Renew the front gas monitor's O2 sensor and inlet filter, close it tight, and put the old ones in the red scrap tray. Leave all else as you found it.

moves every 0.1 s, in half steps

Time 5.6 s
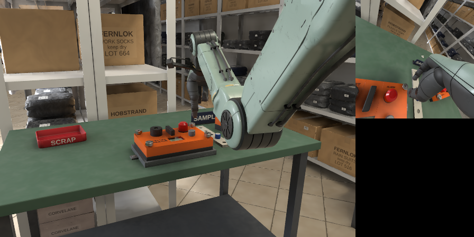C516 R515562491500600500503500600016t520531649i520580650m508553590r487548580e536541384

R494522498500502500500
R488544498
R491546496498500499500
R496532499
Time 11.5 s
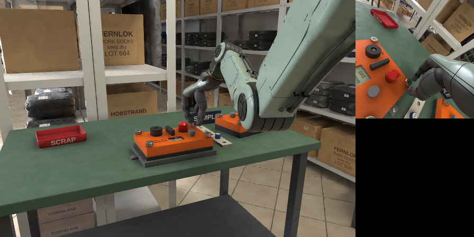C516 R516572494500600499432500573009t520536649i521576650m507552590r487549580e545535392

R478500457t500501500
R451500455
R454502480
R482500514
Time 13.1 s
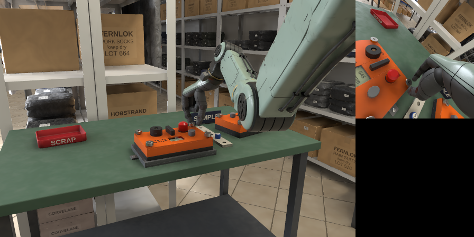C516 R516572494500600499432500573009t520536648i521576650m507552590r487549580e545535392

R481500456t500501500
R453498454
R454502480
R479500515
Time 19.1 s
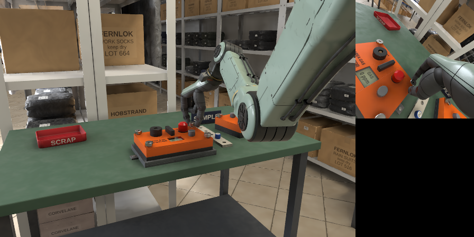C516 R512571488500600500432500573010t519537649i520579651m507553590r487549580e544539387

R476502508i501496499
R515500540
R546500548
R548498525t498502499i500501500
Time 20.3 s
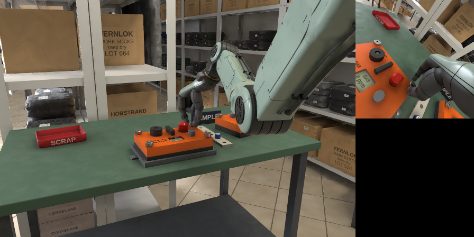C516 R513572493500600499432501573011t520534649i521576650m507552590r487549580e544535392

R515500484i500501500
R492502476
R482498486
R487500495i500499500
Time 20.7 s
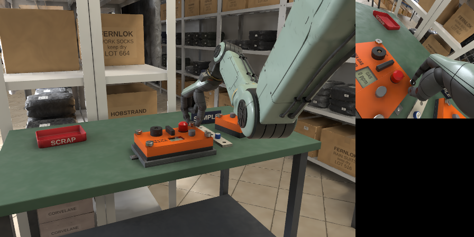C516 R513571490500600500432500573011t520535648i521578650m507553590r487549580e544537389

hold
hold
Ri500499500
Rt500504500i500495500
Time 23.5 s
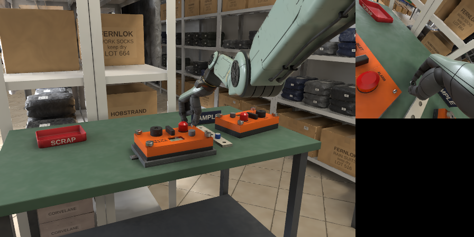C516 R512582508500600499432501573006t520539648i521573650m508554576r486552568e543519405

R499526502
R500514500t500509498i501489497
R500508500t500506499i501494498
R500504500t500501500i500499500
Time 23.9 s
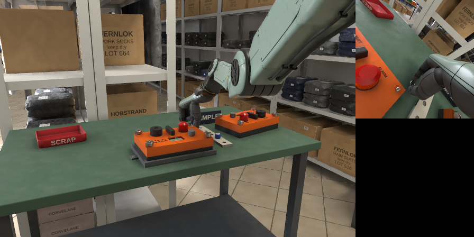C516 R512586509500600500432500573006t520538648i521573650m508554576r486552567e543519405

Rt500500499i500501500
hold
Rt500499500i500501500
hold
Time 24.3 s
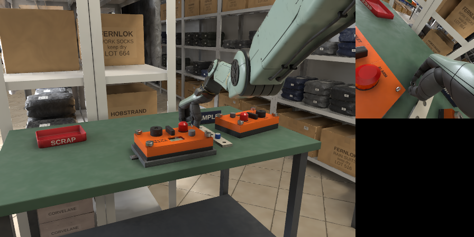C516 R512586509500600500432500573009t520537648i521575650m508554576r486552567e543519405

Rt500496500i500504499
Rt500495500i499506499m500501504r500498505
Ri499505500m500498508r500499506
Rm500499505r500499506
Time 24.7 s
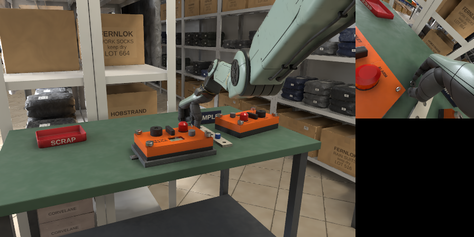C516 R512586509500600500432500573016t520532648i520581650m508554580r486550571e543519405

Rm500497506r500499506
Rm500498505r500498505
Rr500498505
Rm499500503
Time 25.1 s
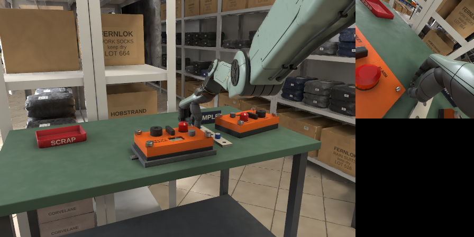C516 R512586509500600500432500573016t520531648i520582650m508551587r486549578e543519405

hold
Rm500501502
hold
R498498499m500501501
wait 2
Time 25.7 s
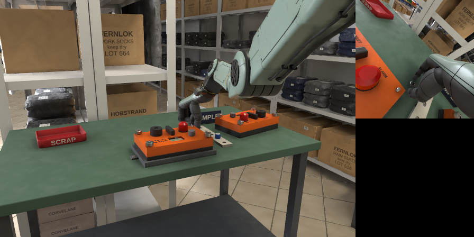C516 R511586509500600500432500573016t520531648i520582650m508552589r486548580e543519405

R501476498500502500500i500499500
R502454494500504500500
R503450486500510500500
R505454476500516500500
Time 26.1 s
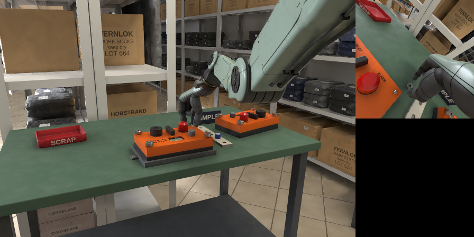C516 R512578507500600500435500576016t520531648i520581650m508552589r486548580e543523402

R508458473500520500500
R510464468498526499500
R512476458498534499500
R516484448498538499500
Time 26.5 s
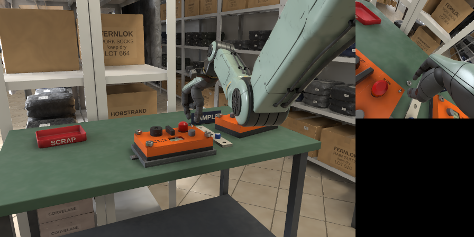C516 R514570500500600500452500588016t520531648i520581650m508552589r486548580e542534393

R519486441498544499500
R519486434498550499500
R521486429498556499500
R523484423498560499500
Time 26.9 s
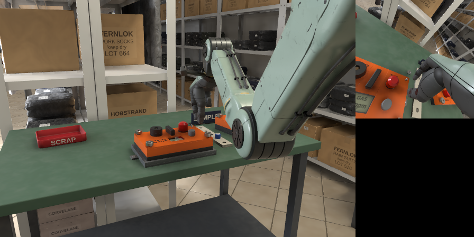C516 R519567485499600500488500599016t520531648i520581650m508552589r486548580e540545379

R524482421498560499500
R523484425498558499500
R522486433499554497500
R517488444497544497500
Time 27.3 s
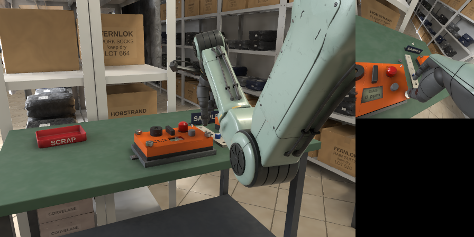C516 R524563469499600501531499595016t520531648i520581650m508552589r486548580e538552368

R511492459496532499500
R505496481498518499500
hold
hold
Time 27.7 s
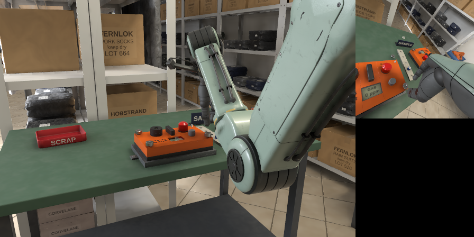C516 R525561463499600501546499589016t520531648i520581650m508552589r486548580e536553366

hold
hold
hold
hold
R493524506498498499500
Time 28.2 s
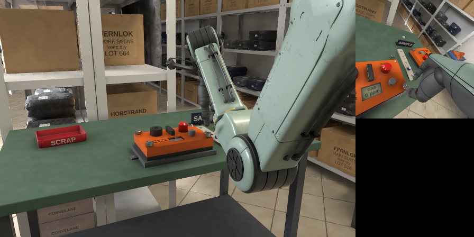C516 R525561463500600500546500589016t520531648i520581650m508552589r486548580e536552366

R487548510
R492548505
R497534501
R500520500
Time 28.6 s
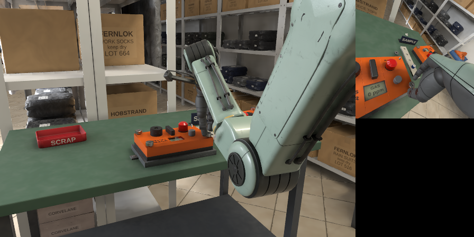C516 R524571465500600499545501589016t520531648i520581650m508552589r486548580e536554364

R501512498
hold
hold
Ri500497500
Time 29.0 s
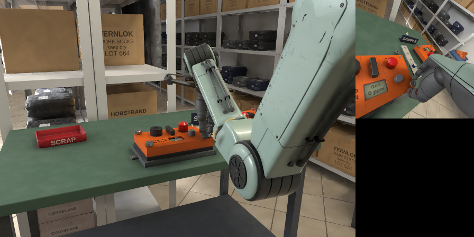C516 R524572465500600499545500589016t520531648i520581650m508552589r486548580e537554363

Rt500504501i501494500
Ri501494500
Rt500504500i501494500
Rt500505500i500494500
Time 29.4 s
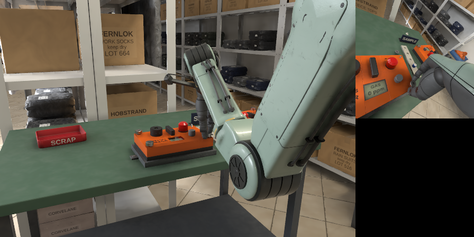C516 R524572465500600500545500589009t520536649i521575651m508552589r486548580e537554363

Rt500505500i500499500
Rt500505500i500500499
Rt500505499i501491498
Rt501515495i503480494m500500497r500501497
Rt502524491i505470489m500500496r500500496
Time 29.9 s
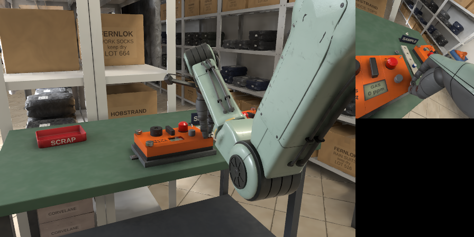C516 R524572465500600500545500589004t520539649i521573651m508552588r486549578e537554363

R500500500500496500500t503528489i506468487m500500496
R500500500500468500500m500500496r500500497
R500500500500438500500m500500496r500500497
R501500498499428502500m500500496r500500497
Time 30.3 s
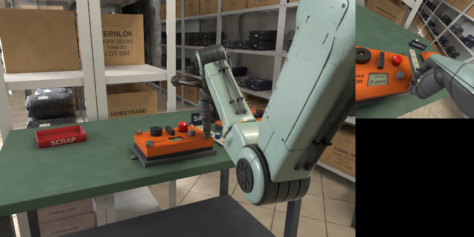C516 R524572465501600499515500599004t519540649i521572651m508552582r486549574e540555361

R500500500499426502500m500500496r500501497
R500500500500424500500m500500496r500501497
R500500500502444501500
R500500500501476503500m500501497r500501497
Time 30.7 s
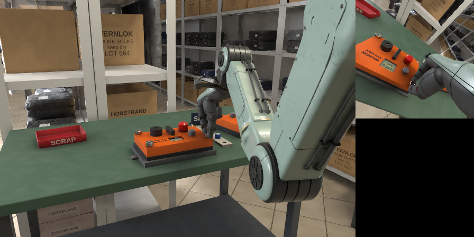C516 R524572465501600500469500595004t519539649i521572651m508552578r486549570e545555362

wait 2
Rt503521493i504478492r500501499
Rt501506498i501494498r500500501
Rt500499500i500501500m500500501
hold
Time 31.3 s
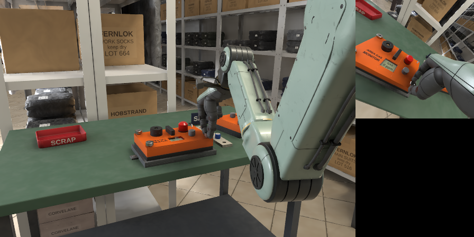C516 R524572465500600500469500595007t519537649i521574651m508553577r486550569e546555362

hold
Rt500499500i500500499
Rt500497500i499502500
Ri499503500
R497500497
R484498487t500501500m500499502r500499502
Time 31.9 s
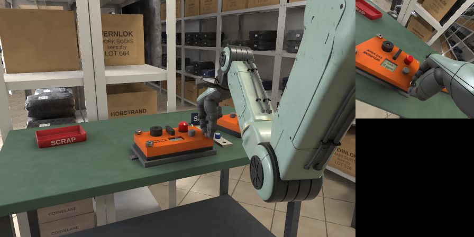C516 R523572465500600500469500595012t519534649i521577651m508554577r486550569e546555362

R472498483m500499503r500499503
R477500500t500502500i500499500m500499506r500499505
R494502521m500500506r500499506
R532500529m500500506r500499506
